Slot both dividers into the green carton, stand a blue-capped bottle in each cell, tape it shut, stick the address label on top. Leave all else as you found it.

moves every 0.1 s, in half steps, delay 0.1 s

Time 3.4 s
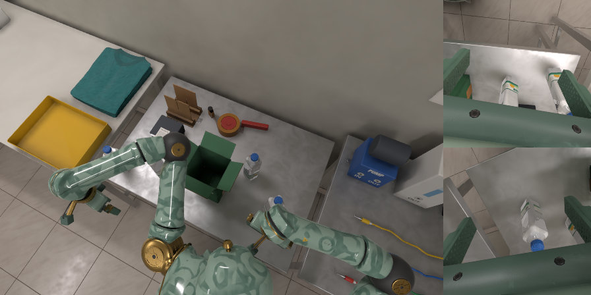C566 R530718272500600501417499556110e596675244 L398718297500600500417500556110e463676328

hold
R499496498 L499496498
R499486498e497480490 L499488498e498490494
R497474497e493464483 L497476497e500478492
R496464495502500499500e492452479 L496466495502500499500e501468487
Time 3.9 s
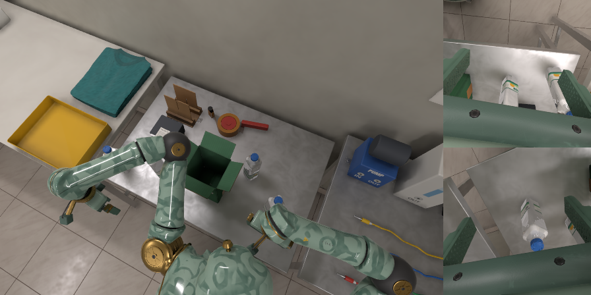C566 R530715272500600501417499556110e595671242 L398716297500600500417500556110e463674327

R499456496e489446476 L499458496e502460485
R499448498e489440474 L499450498e505454482
R499442498e486438473 L499442498e504448478
R499444498e487442477 L499444498e505452480
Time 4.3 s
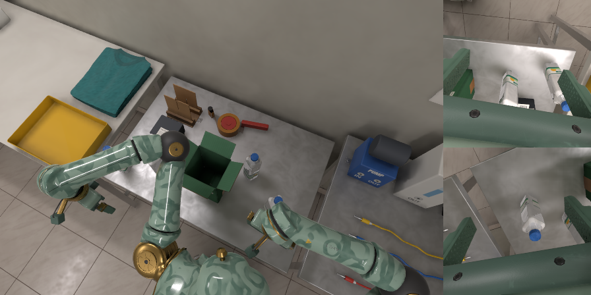C566 R530704271500600501417499556110e593659236 L398705297500600500417500555110e464664323

R499448498e488446479 L499448498e503454482
R500452500e489450482 L500452500e503458482
R500458500e489454484 L500458500e502462485
R500458500e491456484 L500458500e503462487
